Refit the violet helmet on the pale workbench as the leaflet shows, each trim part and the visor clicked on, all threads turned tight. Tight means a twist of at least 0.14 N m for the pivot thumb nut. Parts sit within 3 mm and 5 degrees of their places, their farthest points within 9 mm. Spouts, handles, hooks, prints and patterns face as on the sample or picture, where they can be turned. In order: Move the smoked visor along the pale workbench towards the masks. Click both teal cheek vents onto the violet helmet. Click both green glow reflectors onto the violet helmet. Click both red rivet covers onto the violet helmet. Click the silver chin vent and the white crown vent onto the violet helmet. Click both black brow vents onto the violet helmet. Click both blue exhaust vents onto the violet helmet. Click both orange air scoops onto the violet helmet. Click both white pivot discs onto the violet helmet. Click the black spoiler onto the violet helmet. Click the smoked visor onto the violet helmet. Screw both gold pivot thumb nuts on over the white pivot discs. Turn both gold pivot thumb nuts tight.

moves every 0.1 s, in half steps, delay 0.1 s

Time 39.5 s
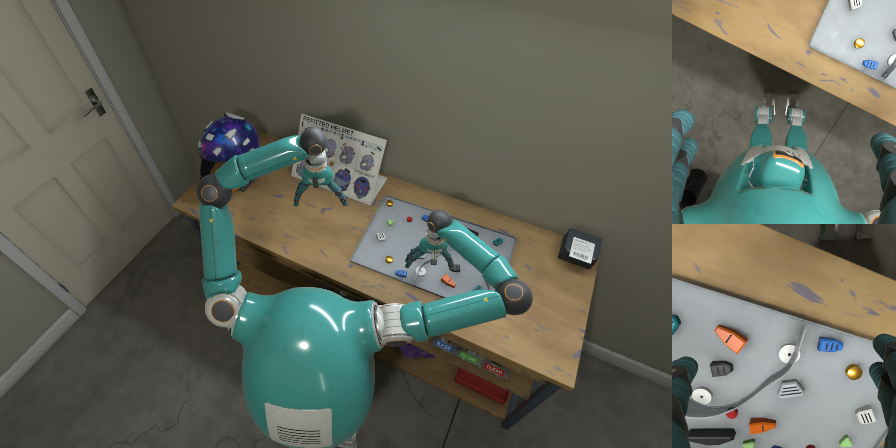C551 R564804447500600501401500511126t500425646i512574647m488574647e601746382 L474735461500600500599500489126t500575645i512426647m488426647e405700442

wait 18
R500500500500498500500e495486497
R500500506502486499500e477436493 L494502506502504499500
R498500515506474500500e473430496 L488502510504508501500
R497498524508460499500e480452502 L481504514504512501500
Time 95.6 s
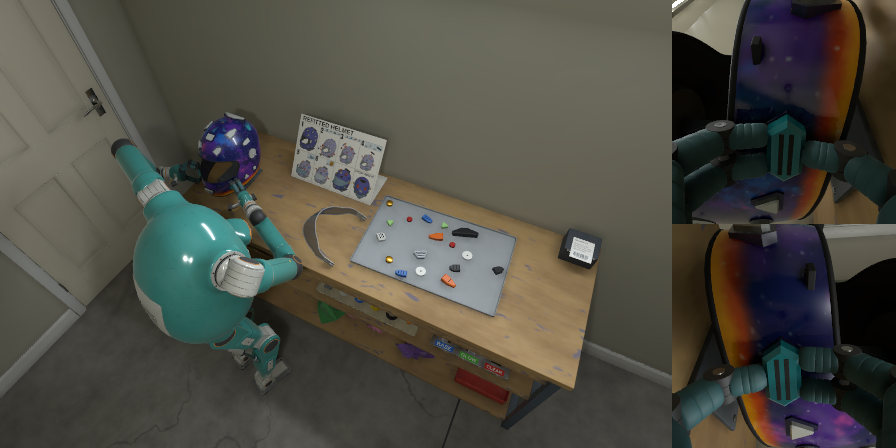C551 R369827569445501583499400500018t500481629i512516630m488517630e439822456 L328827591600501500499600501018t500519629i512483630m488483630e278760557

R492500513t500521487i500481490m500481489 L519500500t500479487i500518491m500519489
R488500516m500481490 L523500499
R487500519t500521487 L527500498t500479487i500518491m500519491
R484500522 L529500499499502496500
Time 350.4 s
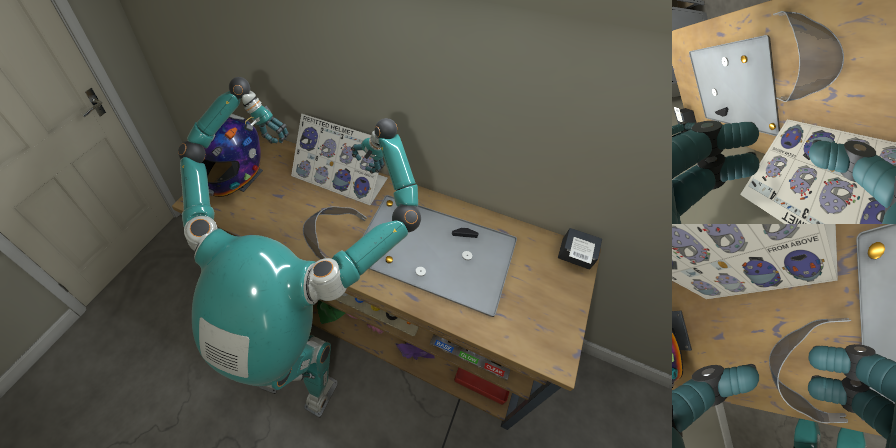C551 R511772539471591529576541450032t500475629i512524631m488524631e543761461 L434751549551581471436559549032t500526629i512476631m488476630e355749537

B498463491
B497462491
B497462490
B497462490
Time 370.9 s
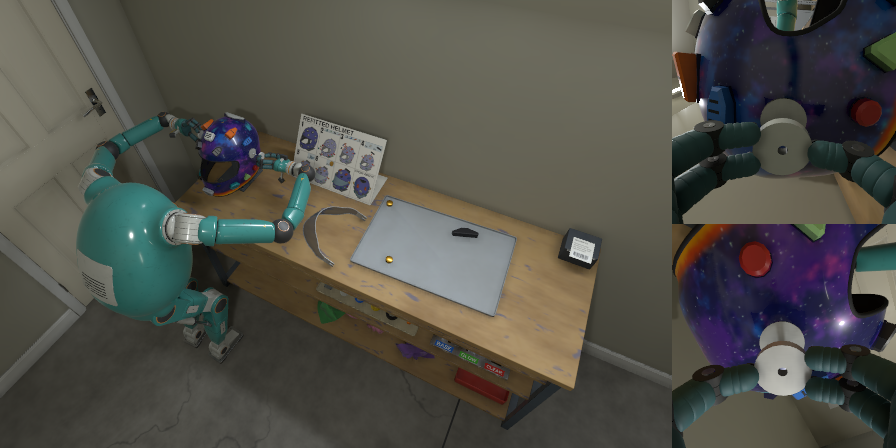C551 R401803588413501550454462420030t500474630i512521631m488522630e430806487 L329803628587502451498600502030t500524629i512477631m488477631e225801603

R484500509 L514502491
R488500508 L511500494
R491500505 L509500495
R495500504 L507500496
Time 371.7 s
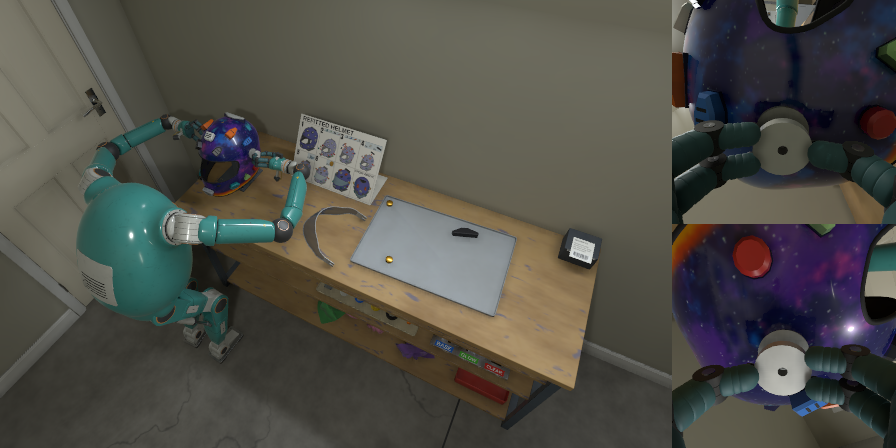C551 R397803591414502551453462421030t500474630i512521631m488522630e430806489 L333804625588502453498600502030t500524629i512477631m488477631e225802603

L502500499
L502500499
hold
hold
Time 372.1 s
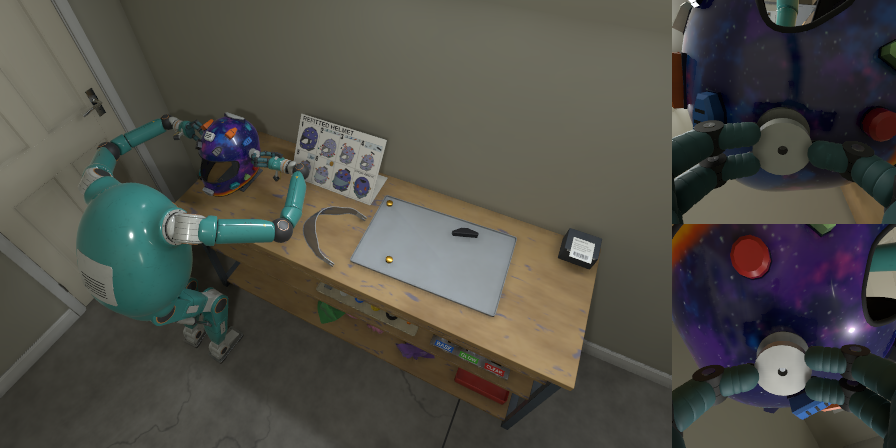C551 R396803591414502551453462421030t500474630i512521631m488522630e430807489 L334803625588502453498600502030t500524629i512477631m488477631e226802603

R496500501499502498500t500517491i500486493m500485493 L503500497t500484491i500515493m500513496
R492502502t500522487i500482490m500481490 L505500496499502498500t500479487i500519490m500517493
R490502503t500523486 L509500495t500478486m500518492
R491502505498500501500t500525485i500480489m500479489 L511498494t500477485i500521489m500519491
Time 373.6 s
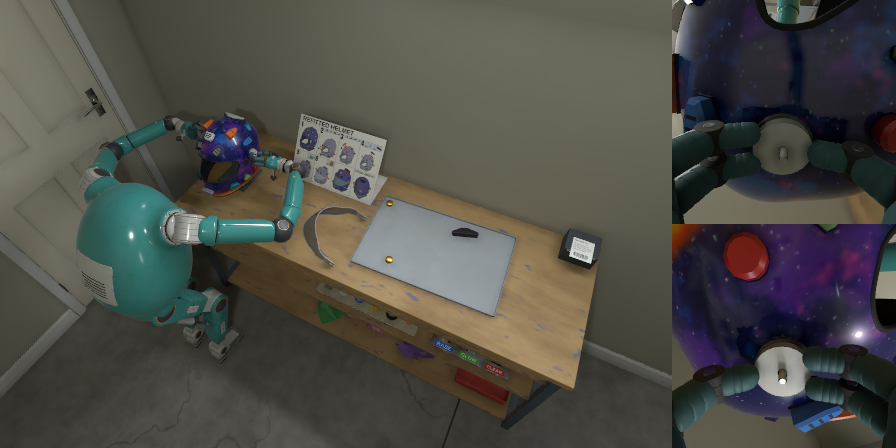C551 R393803593415503552451461422029t500475631i512520630m488522631e430807489 L337804623588502453499600501030t500524629i512477631m488477631e227803604

R480500510i500482491m500479489 L519500488
R476500512i500481490m500479490 L523500486t500477487i500521490m500521490
R475500512 L522498485500502500500
R473500513 L524500484
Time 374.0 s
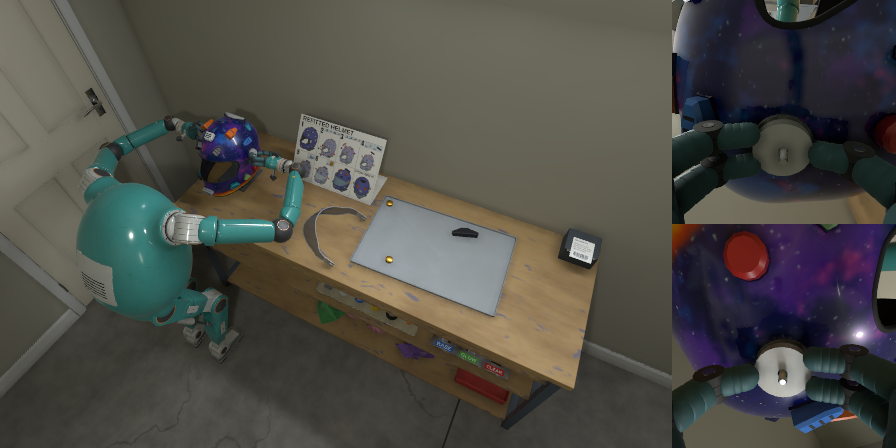C551 R393803593415503552451461422029t500475630i512520630m488522630e430807489 L337804623588502453499600501030t500525628i512477630m488478630e228803604

L526500483
R475500514
L524500484
R480500510 L517500488
R487500506 L512500492
R494500502 L505500494
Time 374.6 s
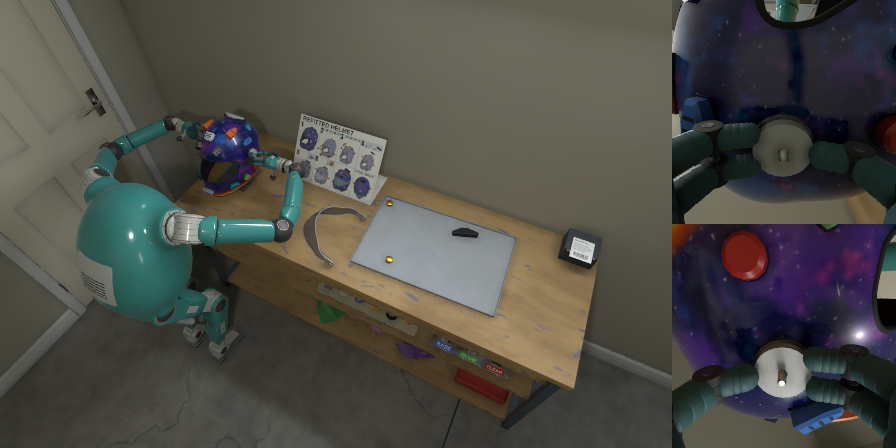C551 R393803593415503552451461422030t500474630i512520630m488522630e430807489 L337804623588502453498600502030t500525628i512477629m488478630e228803604

R500500500 L499500498
R502500499 L497500499
R504500499 L496500501
R505500496 L494500502
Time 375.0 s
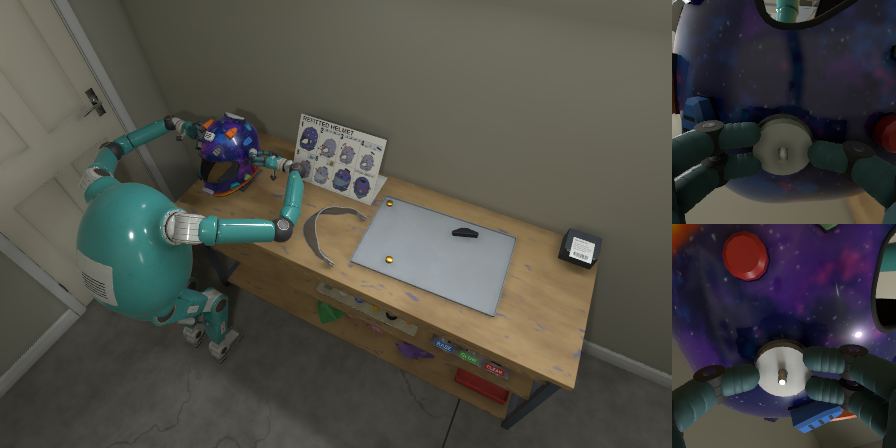C551 R393803593414503552451461422029t500475631i512520631m488522631e430807489 L337804623588502452498600502030t500524629i512477631m488478631e228803604

hold
R505500496
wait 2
Rt500514493i500490495m500489495 Lt500487494i500511495m500511495
Rt500500499i500499500m500499500 Lt500500499i500501500m500501500
Rt500498500i500502500m500501500 Lt500502500i500499500m500499500
Rt500497500i500503500m500503500 Lt500503500i500497500m500497500
Rt500496500i500505500m500505500 Lt500504500i500495500m500497500
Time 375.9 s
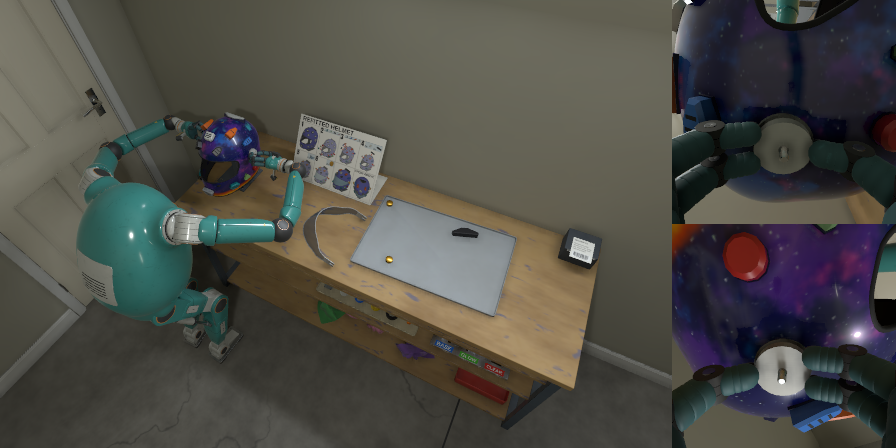C551 R393803592414503551452461422029t500474631i512520631m488522632e430807489 L337803623588502452498600502032t500526630i512477631m488477632e228803604

Rt500498500i500504500m500503500 L498500501m500497500
Rt500500499 Li500498500
Rt500502499m500500499 Lm500498499
Lt500499500m500499499
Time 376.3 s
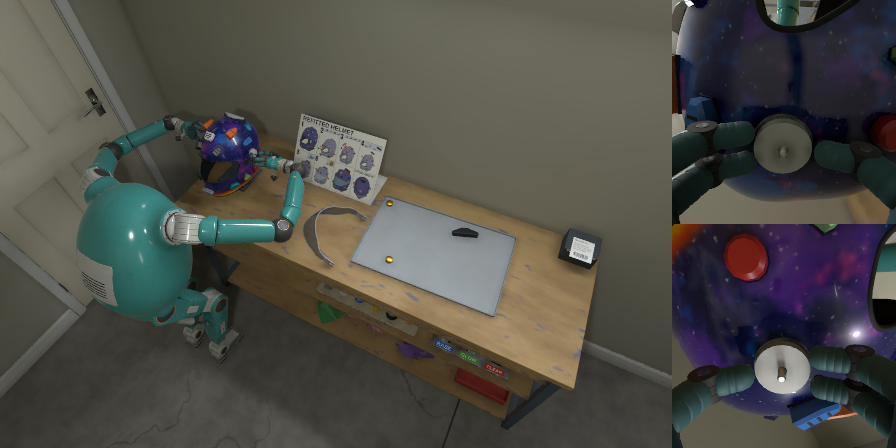C551 R394803592414503551452461422036t500472630i512525631m488525632e430807489 L336803624588502452499600501039t500529630i512473631m488473632e227803604

Ri500500499 Lm500500499
R502500499 L493496504508502499500
R508500498 L478490511520506498500
R513500494 L473478513538512494500
R516500491 L480466509560518491500
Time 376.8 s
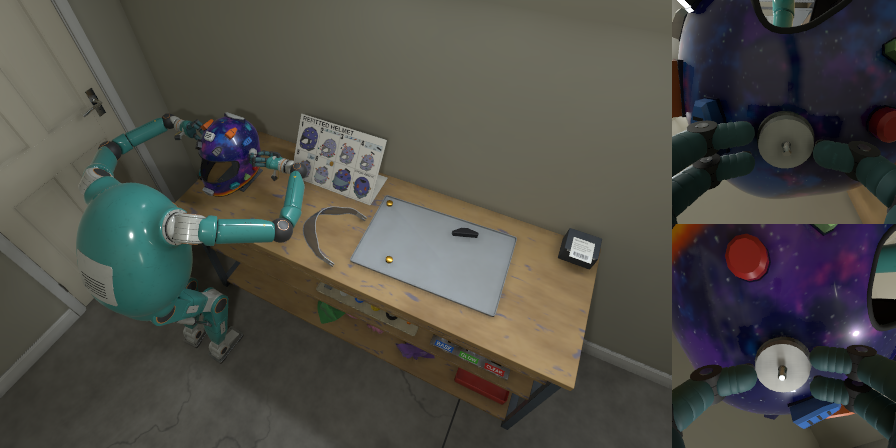C551 R394803592414503551452461421035t500473630i512525630m488525631e430807489 L334803625587505451499600509038t500528630i512473631m488473631e227801604

R520500490t500501500 L487458506578524488500
R521500487 L489450506586528486500
R519500488 L486446509586530486500
R522500489 L481442512586532486500
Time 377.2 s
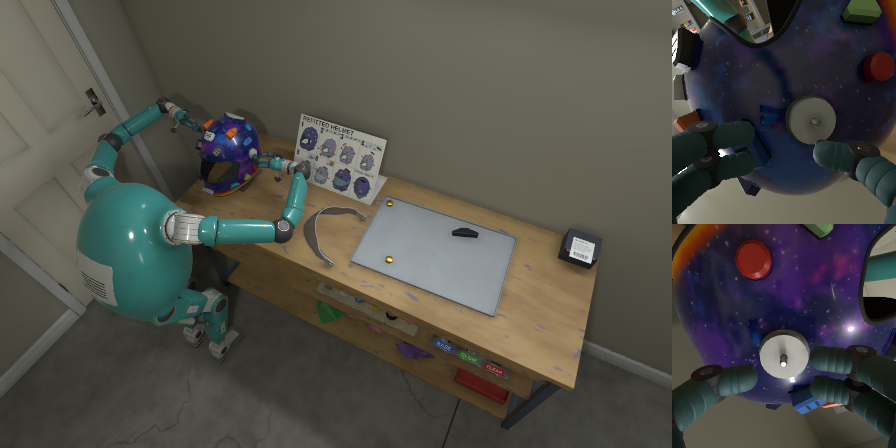C551 R398803590414503552451461422034t500474630i512525630m488525631e430806487 L330794626579526445514580558038t500528630i512473631m488473631e231792608

R522500489 L473436515586534486500
R521498487 L467432517584536488500
R519498488 L462430518579536490500
R518500490 L459430517573534492500
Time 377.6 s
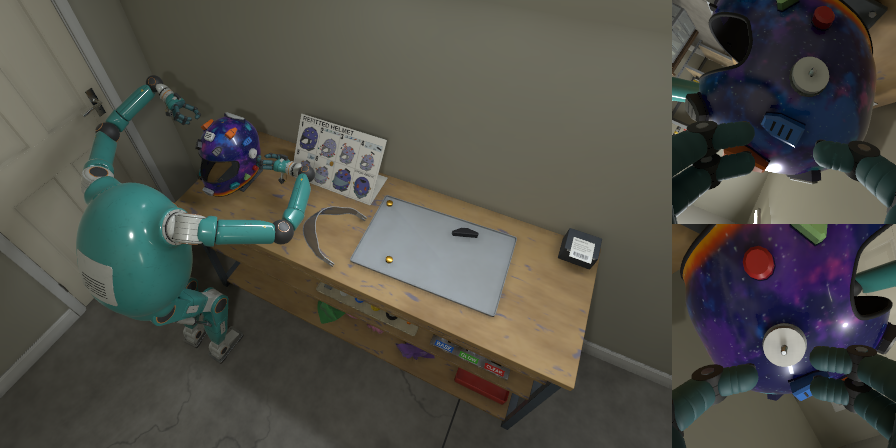C551 R403803587414503551451461422034t500474630i512525630m488525631e431805485 L324781630570553452539528588038t500528630i512473631m488473631e234778610

R514500491 L462438512561530493500
R510500493 L467452508545524496500
R507500496 L479470507527516498500
L490486503512506498500
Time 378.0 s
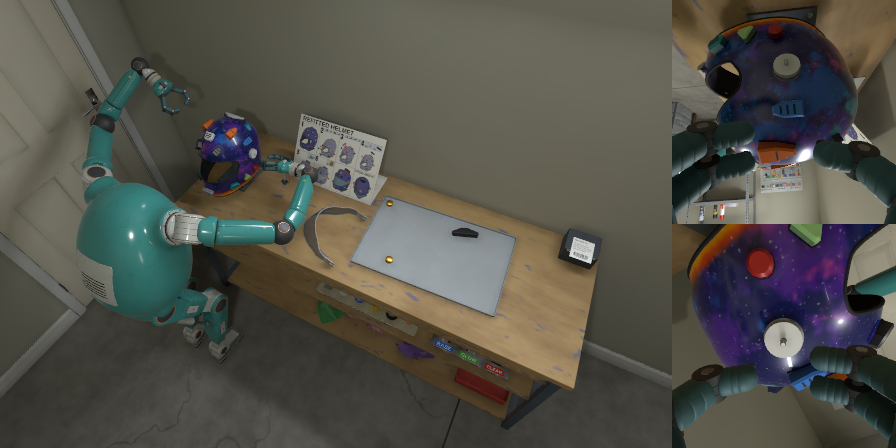C551 R406803585414503551452461422034t500474630i512525630m488525631e431804484 L316768633563569465559486580038t500528630i512473631m488473631e234768609

hold
R500500500
L502502499
hold
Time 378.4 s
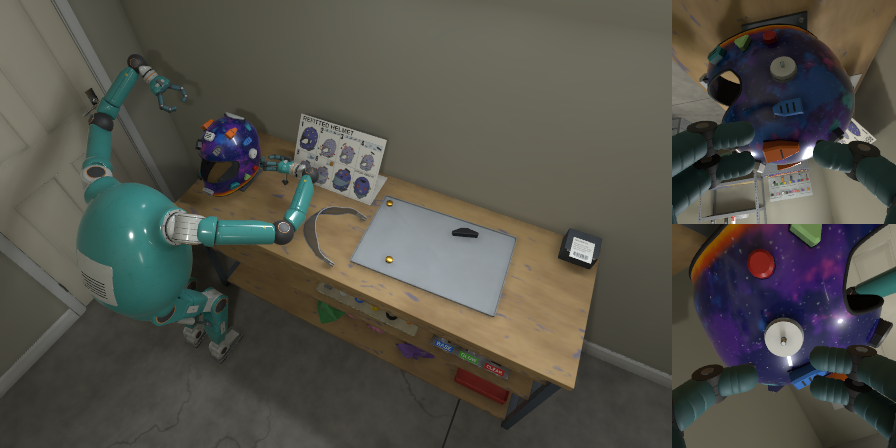C551 R407803585414503551452461422034t500474630i512525630m488525631e431804484 L315766633563571467561481577038t500528630i512473631m488473631e233767609

hold
L502502499
hold
hold
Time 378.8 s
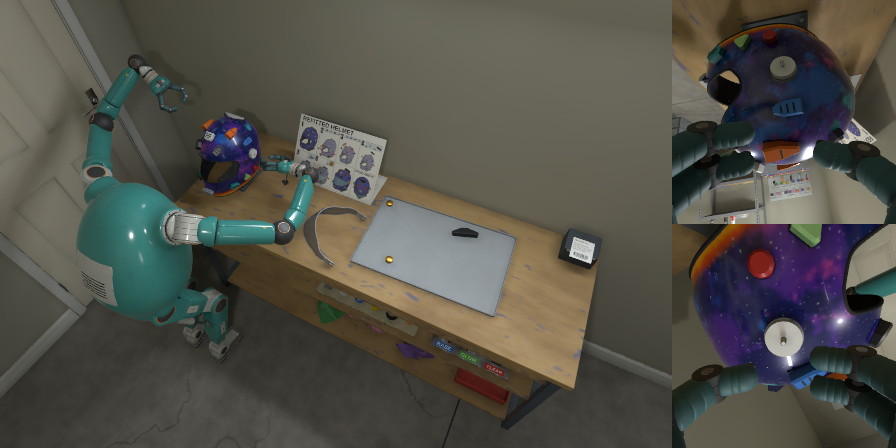C551 R407803585414503551452461422034t500474630i512525630m488525631e431804484 L315767633563570467561481577038t500528630i512473631m488473631e233767609

hold
R500492500502500499500 L499492498
R499472498e496478501 L499472496e501476496
R499450498502500499500e490458501 L498452494502500499500e501452489
R499438498504500499500e489444504 L496438495503500497500e501436483
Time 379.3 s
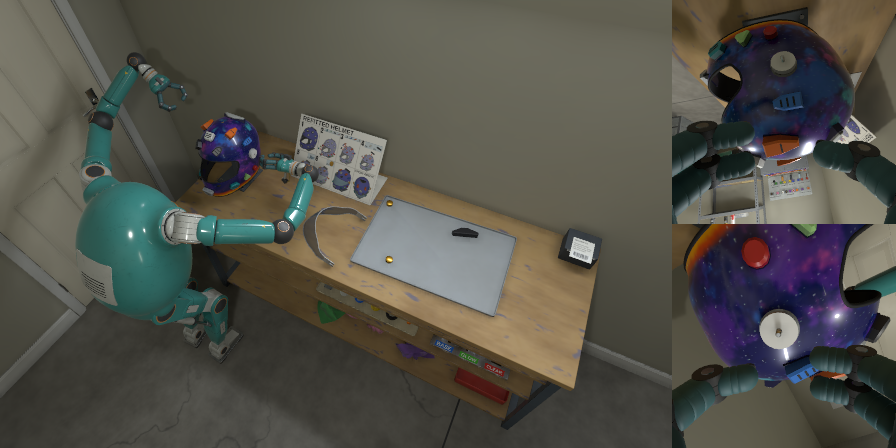C551 R407798585414503551451463421034t500474630i512525630m488525631e431803484 L315762633563570467561481577038t500528630i512473631m488473631e234765609

R497446499e487448504 L497444499502500499500e505440484
R500452500e485450505 L500452500e509442482
R501466502e480456509 L503466501e509448481
R501486502498500501500e475462512 L504486505496500501500e510456480
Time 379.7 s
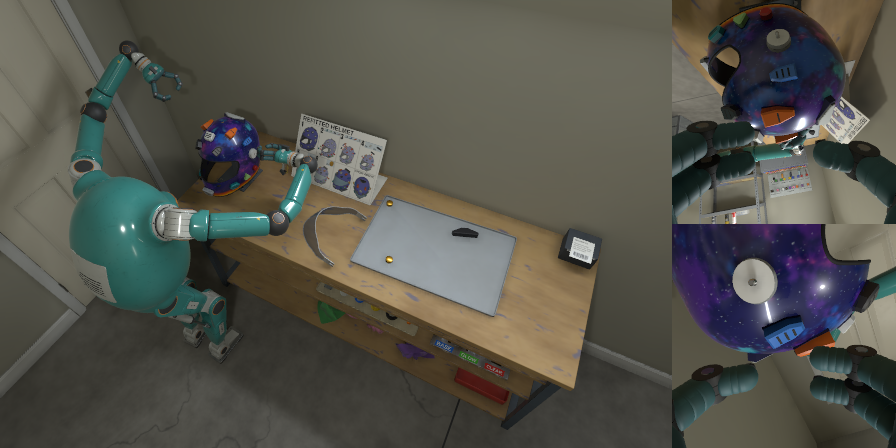C551 R407786584414502551451464420034t500474630i512525630m488525631e428791485 L315750632564570468561479577038t500528630i512473631m488473631e235751605

R501510502494500502500e476480512 L505508509e510478486
R501518504 L504516507496500501500
hold
hold
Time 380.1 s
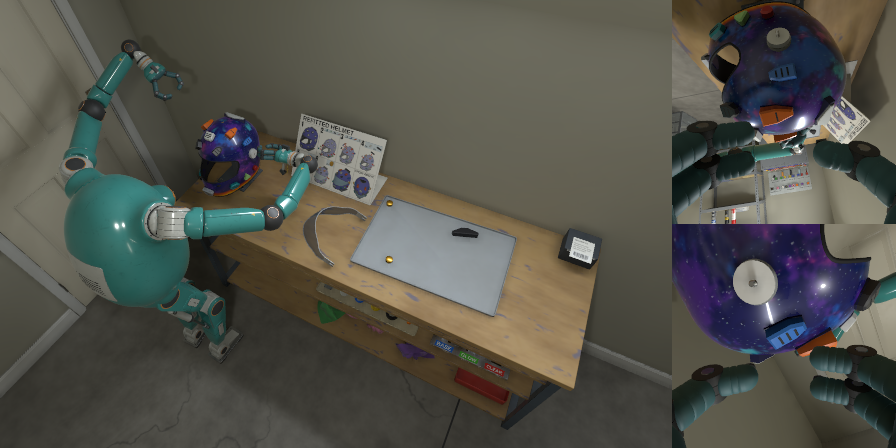C551 R407787585414503551452461422034t500474630i512525630m488525631e424786488 L315751633563570466561482577038t500528630i512473631m488473631e237746602

L497490497
R499494498
B500498499
B501495497
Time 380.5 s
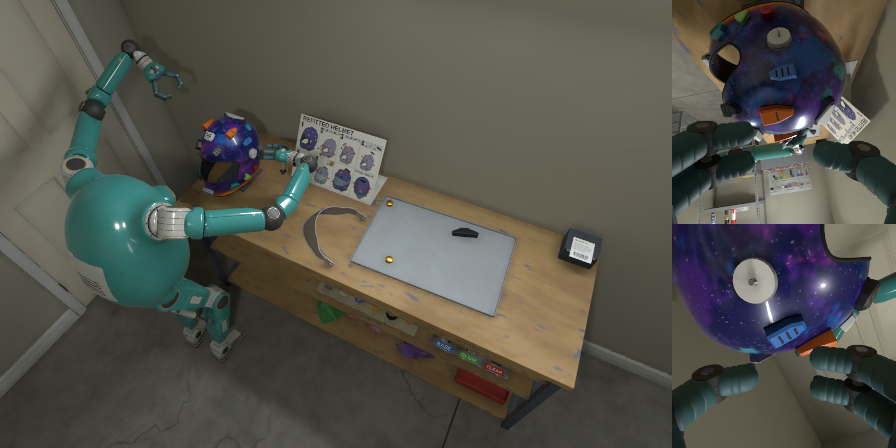C551 R407787585414503551452461421034t500474630i512525630m488525631e424786487 L315750633563570466561482577038t500528630i512473631m488473631e237746602

B502491495
L504498499 B502487493
B502484490
B503480488
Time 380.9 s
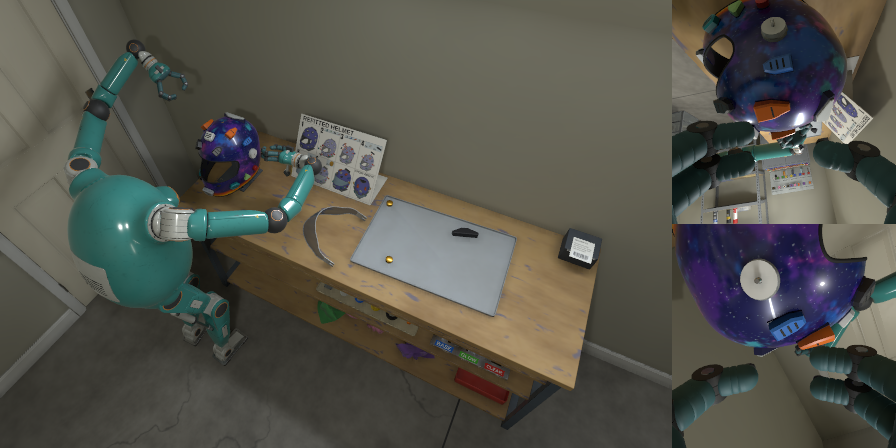C551 R413787581415503553450461422034t500474630i512525630m488525631e428786484 L322751631562570465562482576038t500528630i512473631m488473631e242746602

B504477487
B504474485
B504472483
B505469482
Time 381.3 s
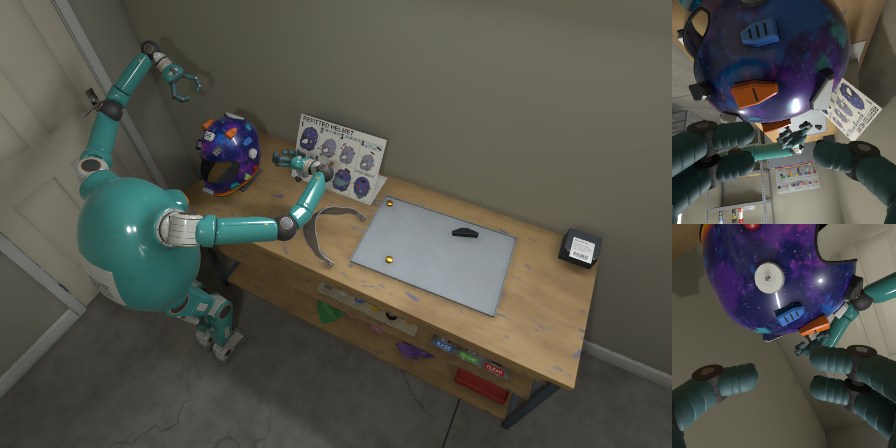C551 R427787572418503557447461425034t500474630i512525630m488525631e437786475 L338751626561570463566482573038t500528630i512473631m488473631e256746601

B505467481
B506465479
B506464478
B506462478
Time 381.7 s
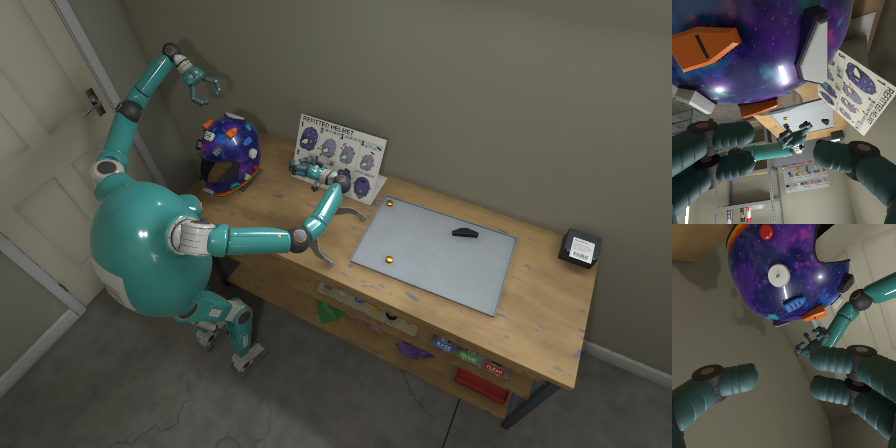C551 R446787559421503562442461428034t500474630i512525630m488525631e449786462 L361750618558570459570482569038t500528630i512473631m488473631e276746598

B505462478
B505462478
B506462478
B506462478
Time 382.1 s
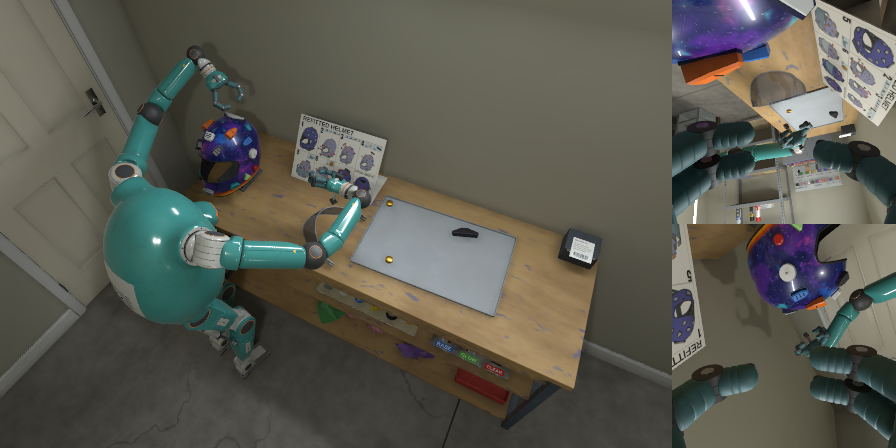C551 R464787544425503566438461432034t500474630i512525630m488525631e463786445 L383750608556570456574482565038t500528630i512473631m488473631e300746592

B506463478
B505464479
B505466480
B505468481
